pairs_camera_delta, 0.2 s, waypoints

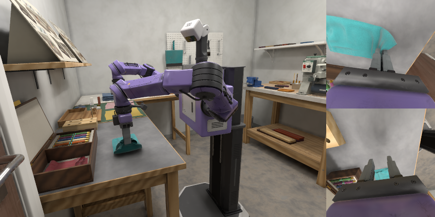R -239 -15 1015, 5 96 26, 95 -13 28, 38. L -151 134 745, 5 96 26, 34 23 -91, 8. Base. Camera 376, -5 -97 -26

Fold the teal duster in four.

R: position x=+0 y=+0 z=+1 | L: position x=-18 y=-33 z=+43 rotation rx=+0.0 ry=+0.0 rz=+0.1 grip=-1 | base forward=+0 left=+0 turn_left=+0.0
